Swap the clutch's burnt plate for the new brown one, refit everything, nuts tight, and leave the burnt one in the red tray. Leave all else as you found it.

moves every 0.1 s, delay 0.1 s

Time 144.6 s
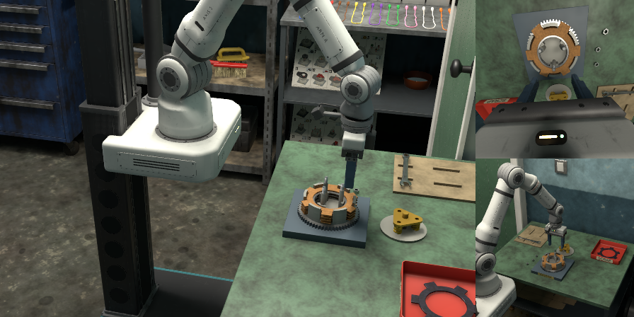C529 R568691567500600500524500597071e511568605

R557502487500500500534
R557506488
R549518490
R534534493
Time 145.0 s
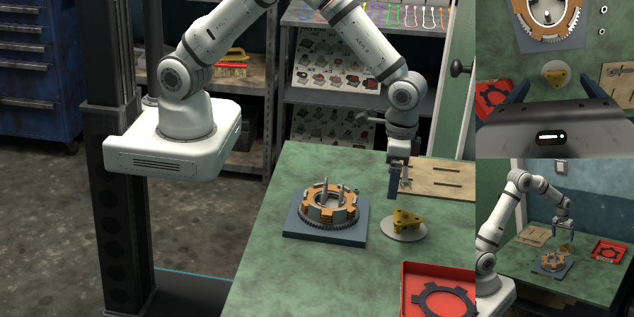C529 R591693562499600500524500597107e525579600

R518540496
R507534498
R501520500
hold
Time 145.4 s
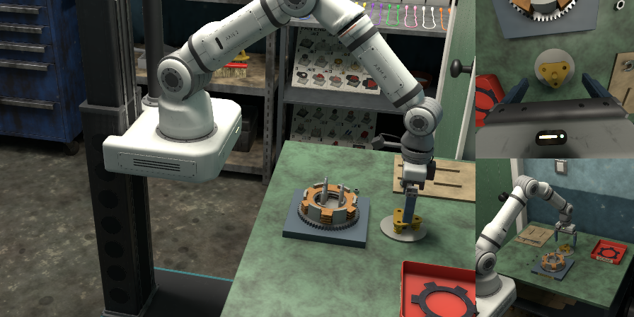C529 R599707560499600500524500597110e535591596

R499501500
hold
hold
R500507500
R500515500
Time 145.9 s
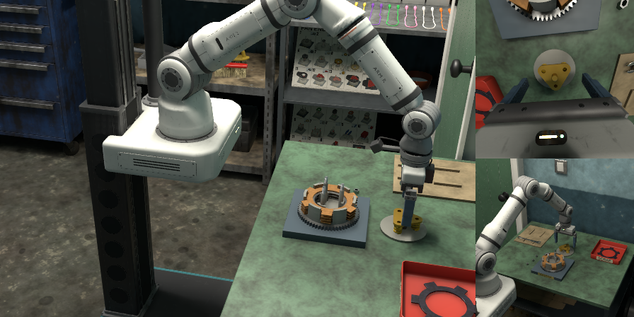C529 R598708560500600500524500597110e536592596

R500525500
R500529500
R499524500
R499516500
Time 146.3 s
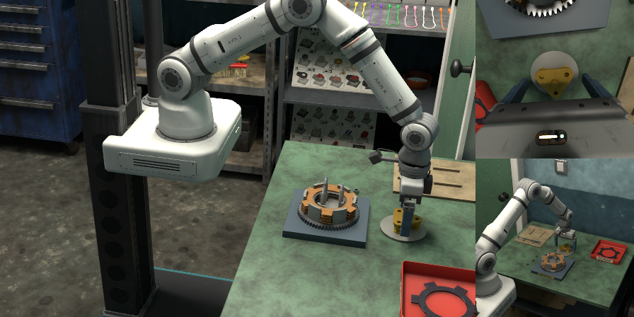C529 R599717560500600500524500597110e539597594

R500507500
hold
hold
hold
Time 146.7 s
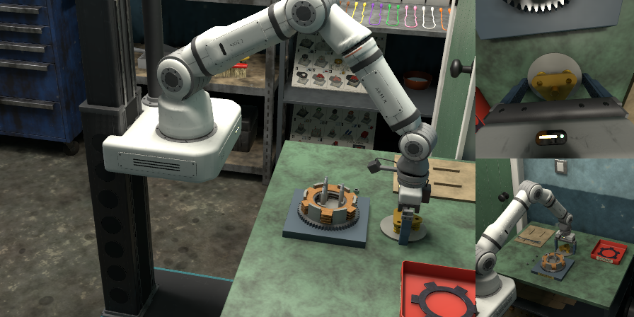C529 R599721560500600500524500597110e540599593

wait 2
R499500500500500500460
R499500500500500500460
R500500500500500500460
R500500500500500500490
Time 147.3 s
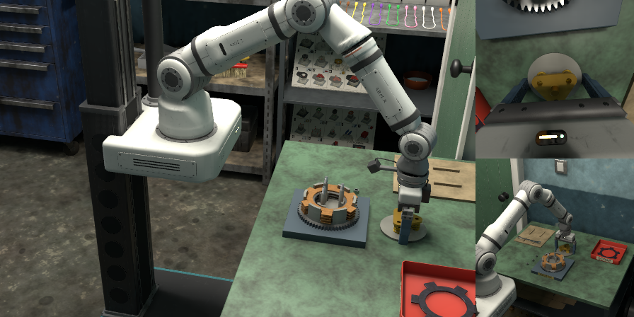C529 R598721560500600500524500597107e540599593

R500500500500500500490
R500500500500500500490
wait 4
R500496500
R500490500
R500480500
R500472500
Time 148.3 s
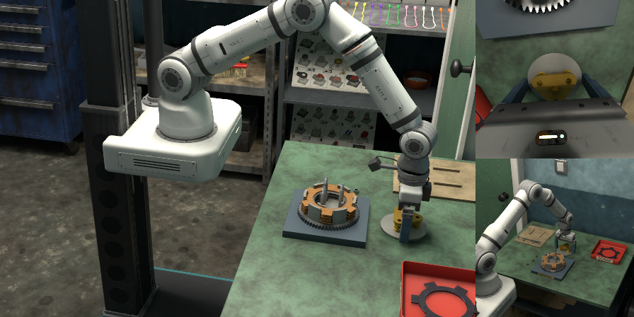C529 R599719560500600500524500597107e540598593

R500463500
R499457500
R495455501
R490457502
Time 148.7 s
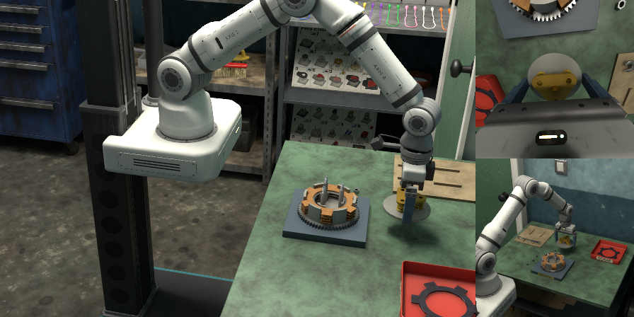C529 R598704560500600500524500597107e535591596

R479466504
R468475507
R459486509
R457493510
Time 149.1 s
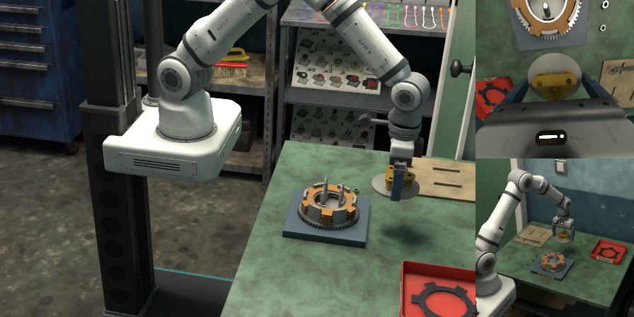C529 R588692563500600500524500597107e526580600

R456498510
R456499509
R456499509
R457499509
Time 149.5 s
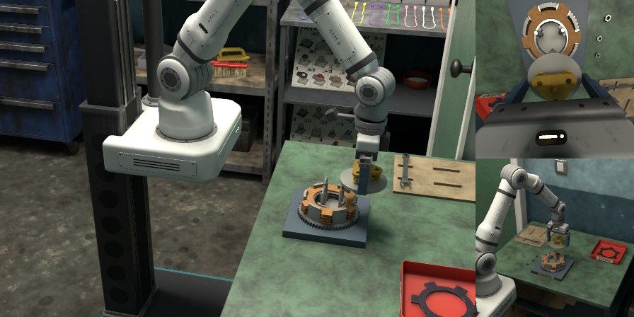C529 R570692566500600500524500597107e515571603

R462499508
R469501507
R481504504
R491506502
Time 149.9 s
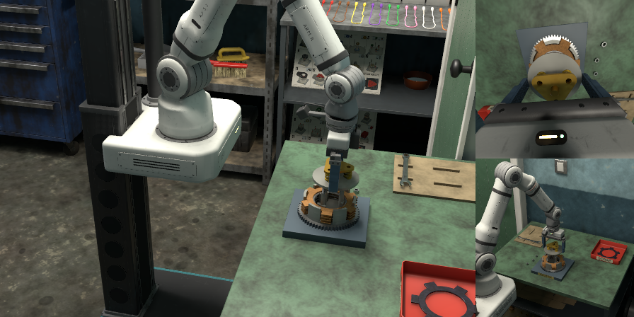C529 R556692570500600500524500597107e506566606

R498504501
hold
hold
R500499500
hold
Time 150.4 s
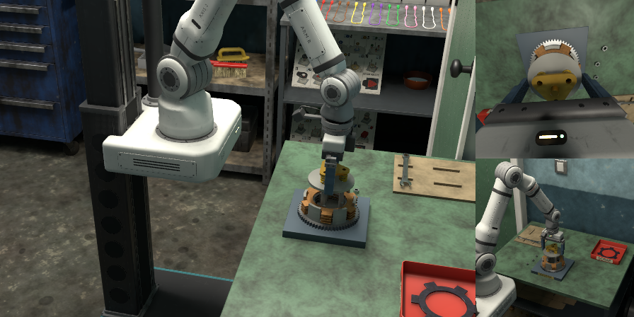C529 R555694570500600500524500597107e506566606

R500502500
R499506500
R499509500
R500510500
R500509500
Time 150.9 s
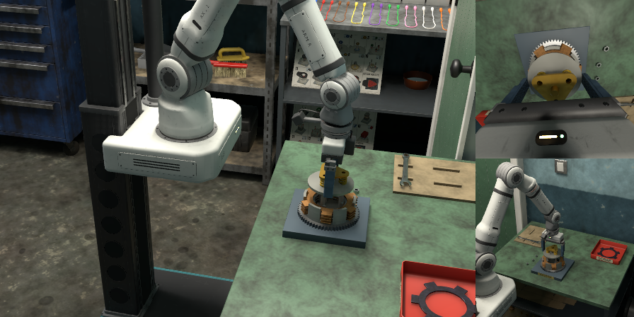C529 R555697570500600500524500597107e507567605

R500508500
hold
R500501500
hold
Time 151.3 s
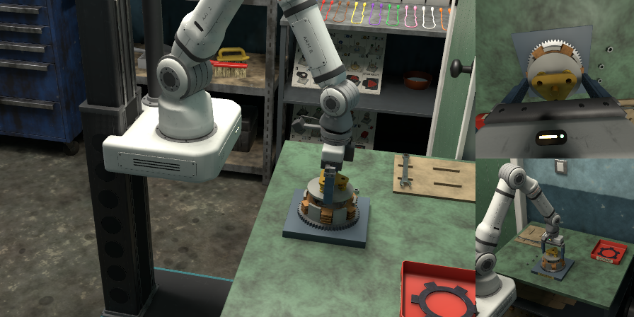C529 R555700570500600500524500597107e510568603

hold
R500503500
R499507500
R499511500
R500512500
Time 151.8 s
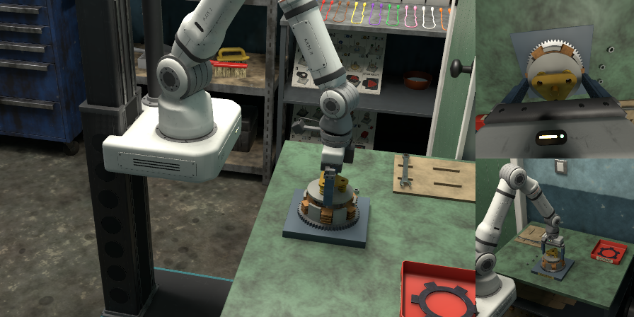C529 R555702570500600500524500597107e511569602

R500510501
R500507500
R499503500
hold
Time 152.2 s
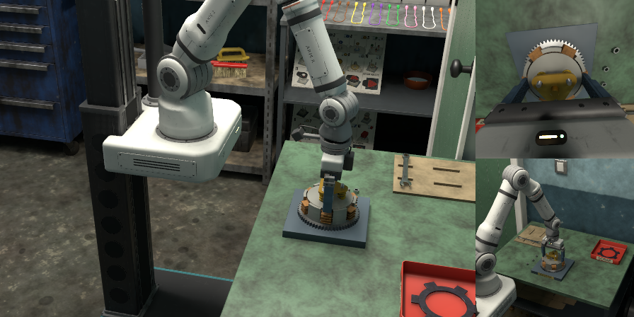C529 R555706570500600500524500597107e513571600

hold
R499501500500500500510
hold
R499498500
R500490500
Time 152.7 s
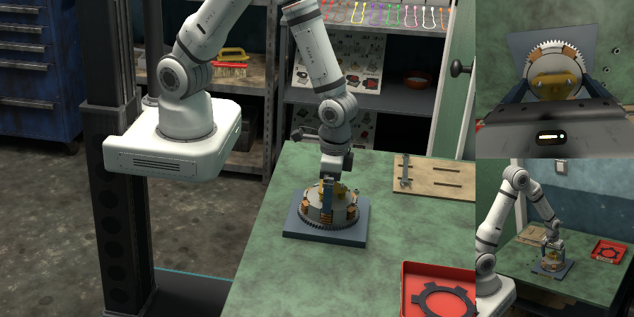C529 R555707570500600500524500597110e513571600

R500479500
R500469500
R501467500
R501473500
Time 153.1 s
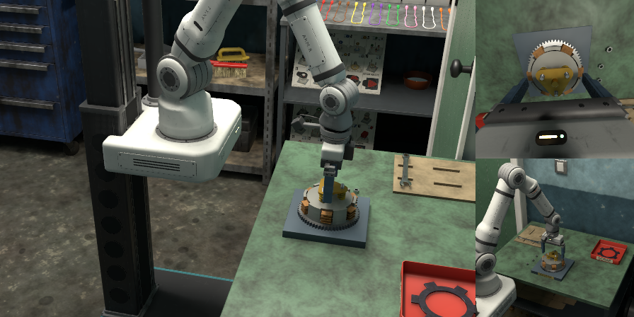C529 R555697570500600500524500597110e509568603

R500484500
R500493500
hold
hold
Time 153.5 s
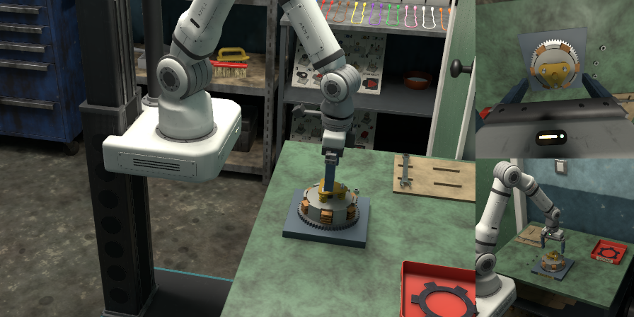C529 R555691570500600500524500597110e505565607

hold
R503500511500500500460
R507500524500501500460
R514500542500501500460
R518501554500502500460
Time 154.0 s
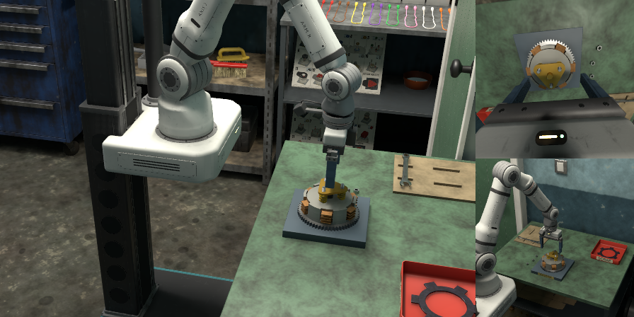C529 R556692574500600500525500597098e505564609

R520506561500502500460
R518515558500503500460
R513535541500503500460
R507551521501502500460
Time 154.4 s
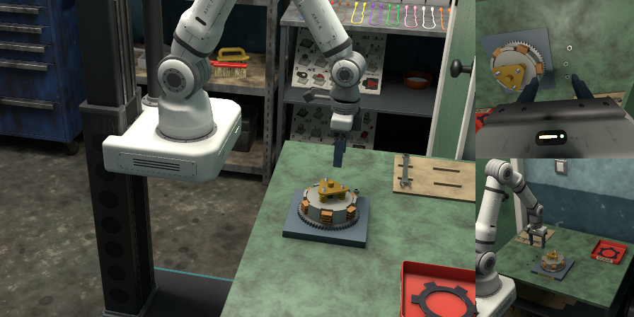C529 R564694597500600499528501596062e510564618

R502549507501502499500
R500535502
R499517501
R499506500500500500500
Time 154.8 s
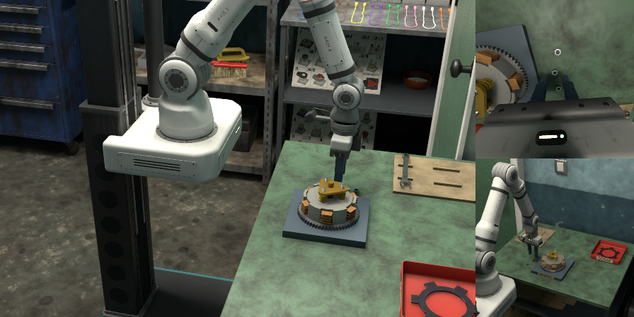C529 R566712603500600500530500595026e523573616

hold
hold
R500505500
R500510500
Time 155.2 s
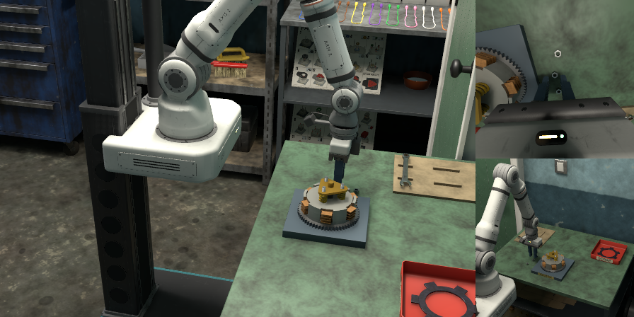C529 R566714603500600500530500595022e525573616

R500514500
R499514500
R499512500
R499509500
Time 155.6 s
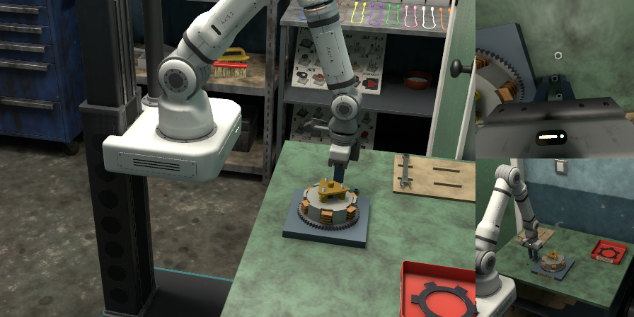C529 R566719603500600500530500595022e528577615

R500505500
hold
hold
hold
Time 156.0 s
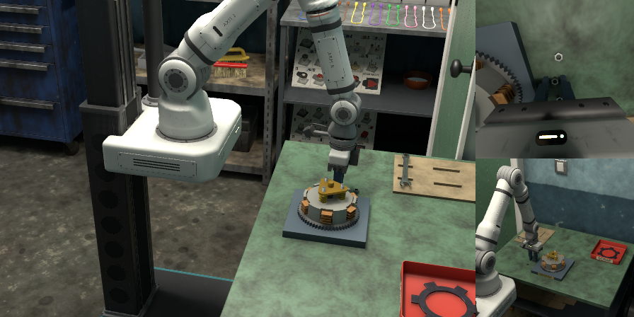C529 R565721603500600500530500595022e530578614

R500500500500500500477
hold
hold
hold
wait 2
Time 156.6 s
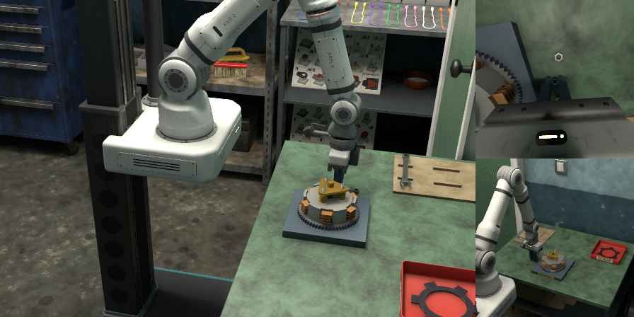C529 R566721603500600500530500595012e530578614

hold
hold
R500491500500496500500
R500481500500489500500
R500467500500472500500
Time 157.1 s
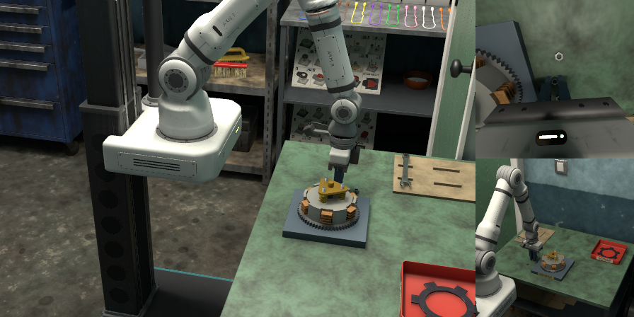C529 R566719603500600500527500596012e529578614

R499457500500456500500
R499452498500447500500
R498455495500444500500
R495463487500443501500
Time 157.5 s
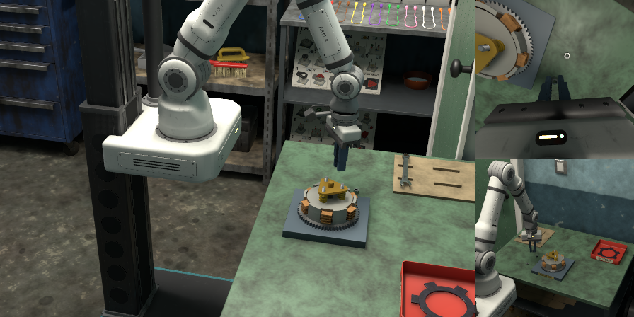C529 R565702602501600500466501594012e517568618

R490472479500442501500
R485483469501443500500
R482491462501443500500
R480497457500443500500
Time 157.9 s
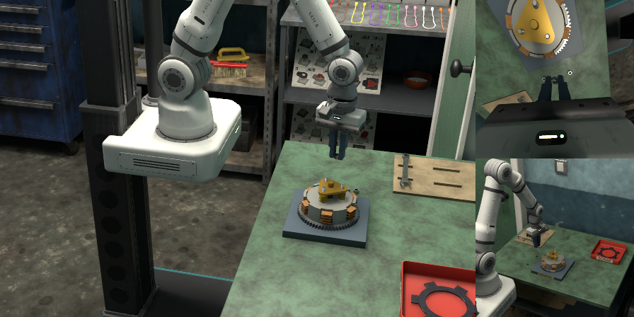C529 R560692593500600501409500541012e507563618

R481500458499446500500
R485504468499460500500
R491507480500476500500
R496506492500489500500
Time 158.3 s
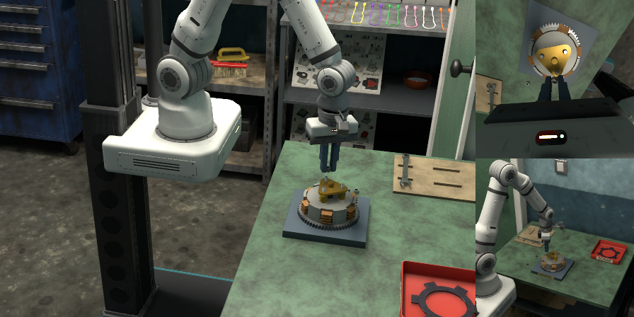C529 R553692578500600500403500477012e504563611

hold
hold
hold
R500503500
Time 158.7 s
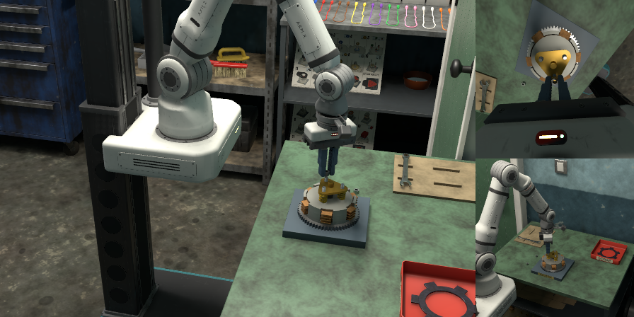C529 R553694577500600500404500471012e504564609

R500506500
R500508500
R500508500500499500500
hold
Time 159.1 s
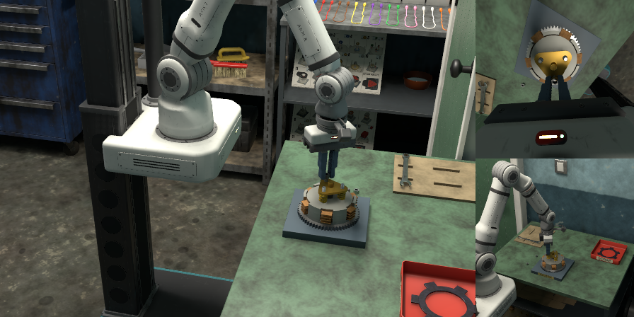C529 R553696576500600500404500471012e505564608

hold
hold
R500501500500514500500
R500501500500530500500
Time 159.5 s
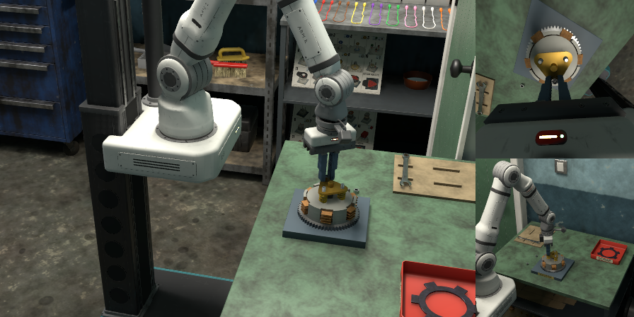C529 R553697576500600500404500472012e506565608

R500501500500544500500
R500501500500553500500
R500501500500558500500
R500501500500559500500
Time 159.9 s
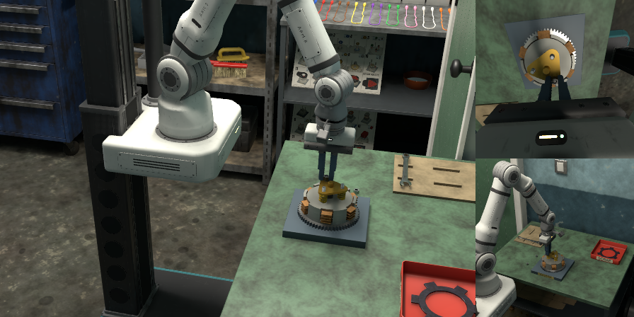C529 R553697576500600500406500535012e506565608

R500501500500559500500
R500501500500559501500
R500501500500560501500
R500501500500560500500
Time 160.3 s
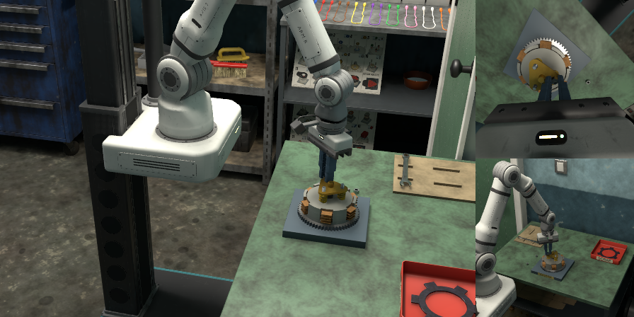C529 R553697576500600500462500592012e506565608

R500501500500559500500
R500501500500559500500
R500501500500559500500
R500501500500559500500
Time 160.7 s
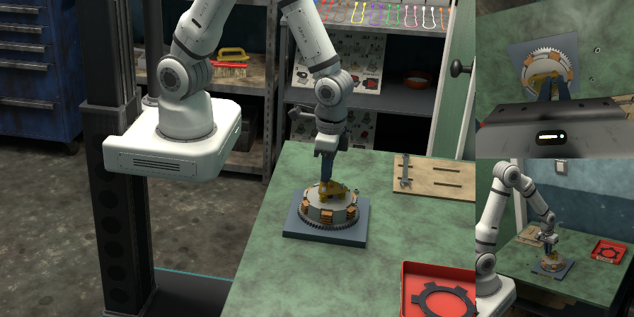C529 R553697576500600500543500591012e506565608

R500501500500559501500
R500501500500560501500
R500501500500560500500
R500501500499559500500
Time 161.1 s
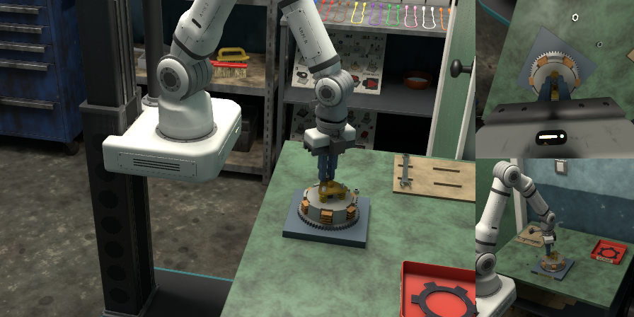C529 R553697576500600500595500530012e506565608

R500500500500559500500
R500500500500559500500
R500500500500559500500
R500500500500557501500
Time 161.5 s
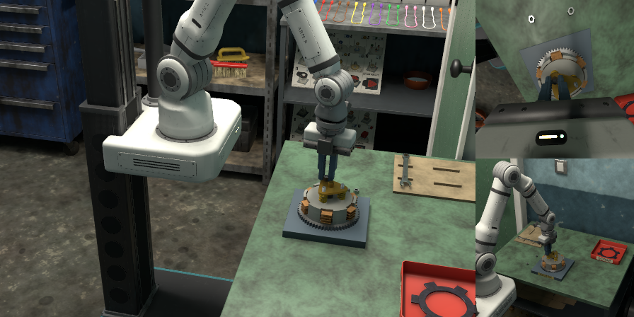C529 R553697576500600500586500450012e506565608

R500500500500550501500
R500500500500539501500
R500500500500522500500
R500500500500508500500
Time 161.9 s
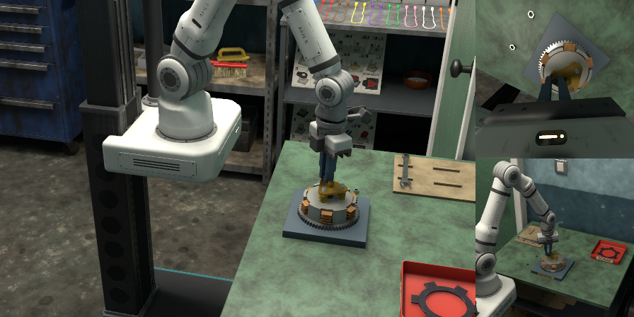C529 R553697576500600500539500408012e506565608

hold
hold
R500500500500500500510
R500500500500500500504
hold
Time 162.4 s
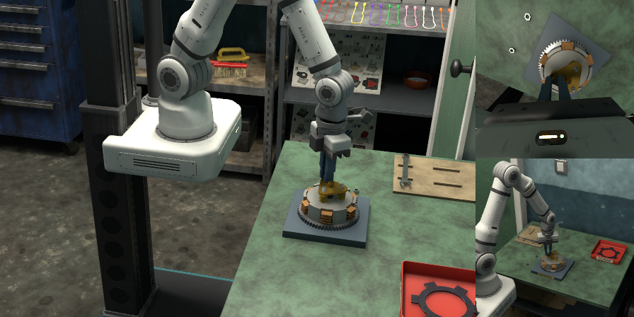C529 R553697576500600500536500407012e506565608

hold
hold
hold
R500497500500494500500
R500493500500483500500
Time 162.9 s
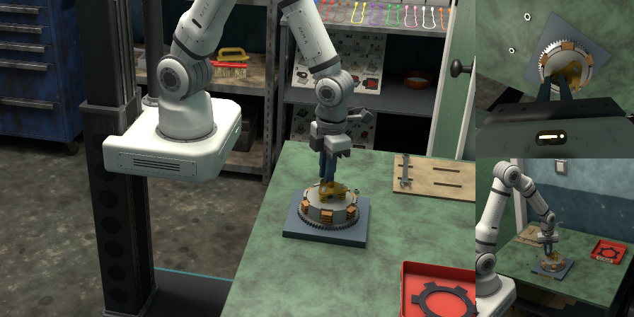C529 R553697576500600500536500407016e506565608

R500491500500469500500
R499494500500456500500
R500498500500447500500
R500500500500444500500
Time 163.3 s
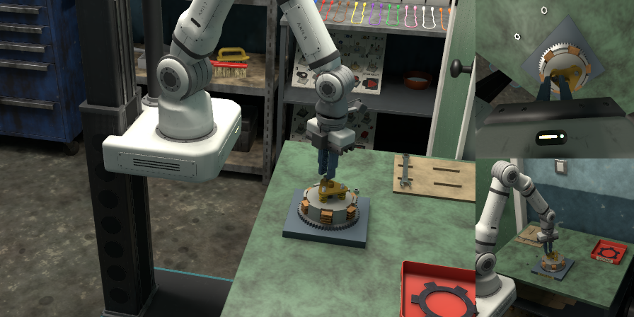C529 R553694576500600500570500428016e505564609

R500500500500443500500
R500500500501443500500
R500500500501443500500
R500500500500443500500
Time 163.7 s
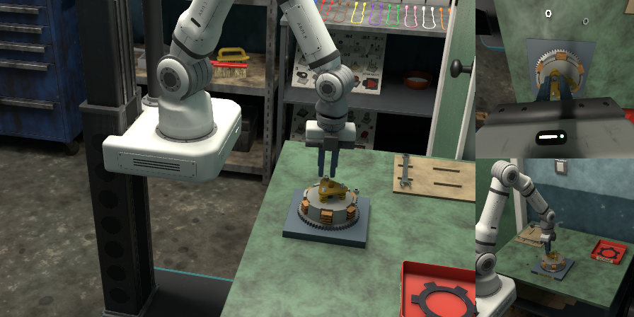C529 R553694577500600500600500500016e505564609

R499500500500443500500
R500500500500443500500
R500500500501443500500
R500500500501443500500
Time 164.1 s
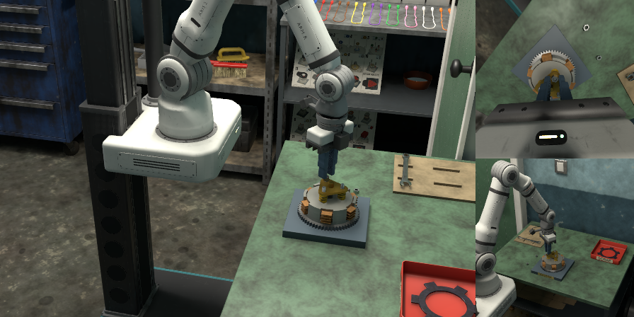C529 R553694576500600500569500572016e505564609

R500500500500443500500
R500500500500443499500
R500500500500443500500
R500500500500443500500
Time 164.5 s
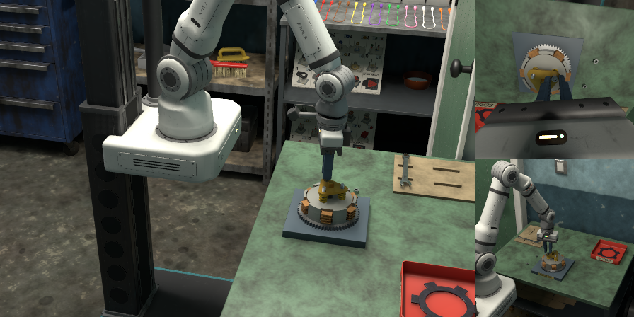C529 R553695577500600500496500600016e505564609

R500500500500443500500
R500500500500443500500
R499500500500445500500
R500500500501447500500
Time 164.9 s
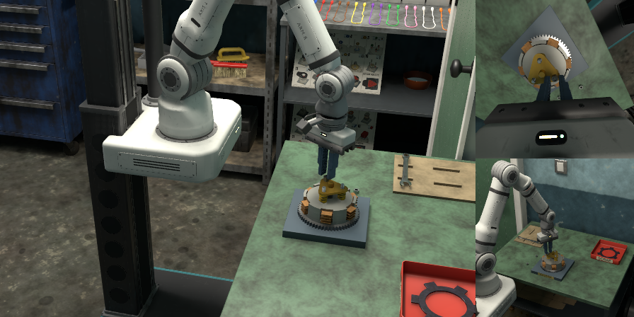C529 R553695576500600500425500567016e505564609

R500502500501459500500
R500507500500478500500
R499508500
R500505500500499500500
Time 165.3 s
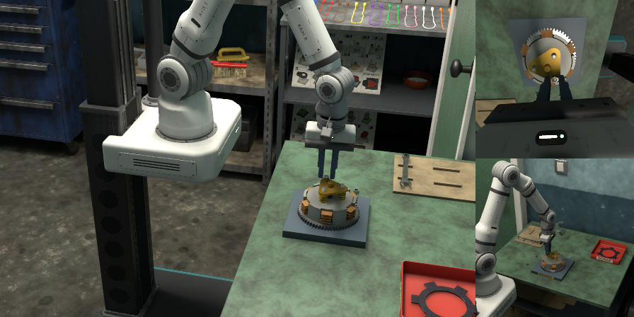C529 R553696576500600500401500516016e506565608

R500501500
hold
hold
R500500500500500500484
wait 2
